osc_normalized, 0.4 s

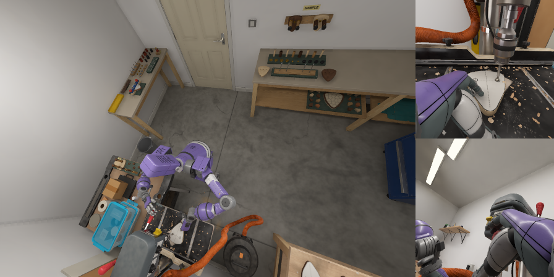R 437 -31 418, 25 90 -35, 25 29 92, 96, tips 15 -12 123, 21 106 124, 4 106 125, -12 104 122. L 507 117 225, 7 -58 -81, -98 -19 4, 56, tips 15 2 124, 15 -95 126, 6 -43 74, -10 -40 66. Base. Camera 180 548 1553, -30 -31 -90, -30 93 -21

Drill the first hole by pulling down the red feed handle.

[0.001, -0.004, -0.009, -0.006, 0.001, -0.001, -1.00, 0.000, 0.000, 0.000, 0.000, 0.000, 0.000, 0.000, 0.000, 0.000, -0.003, 0.010, 0.003, 0.000, 0.000, 0.000, 0.000, 0.000, 0.000, -0.14, 0.000, 0.000, 0.000, -0.005, 0.001, 0.007, 0.000, 0.000, 0.000, 0.000, 0.000, 0.000, 0.000, 0.000, 0.000]
